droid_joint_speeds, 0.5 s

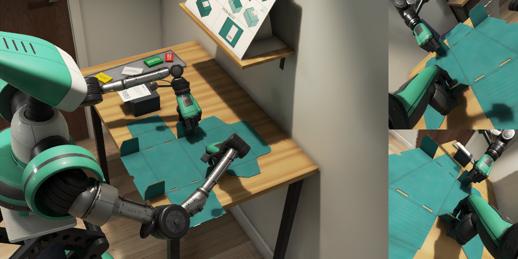R joints 60 22 -43 71 78 -83 -60, 565 -70 37, 0 1 -100, 0 100 1, 1, tips 17 31 106, 19 52 108, 6 43 74, -10 40 66, -21 39 59. L joints 57 28 -34 70 78 -89 -68, 568 158 37, 1 0 -100, 0 100 0, 1, tips 18 -32 106, 19 -52 107, 6 -43 73, -10 -40 66, -21 -39 60. Torso joints 224. Base. Camera -45 -1075 1255, 35 66 -66, 89 -45 2

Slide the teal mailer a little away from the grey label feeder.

[0.01, 0.05, -0.03, 0.00, 0.06, 0.01, -0.03, 1.00, 0.003, 0.017, -0.008, 0.002, -0.012, -0.009, 0.000, 0.000, -0.011, 0.000, 0.000, -0.005, 0.002, 0.002, -0.006, 0.01, -0.04, -0.02, 0.01, -0.02, 0.02, 0.04, 1.00, 0.002, -0.014, -0.008, 0.004, 0.013, -0.009, 0.000, 0.001, -0.005, 0.000, -0.001, -0.004, 0.001, 0.000, -0.005, 0.000, 0.000, 0.000, 0.000]
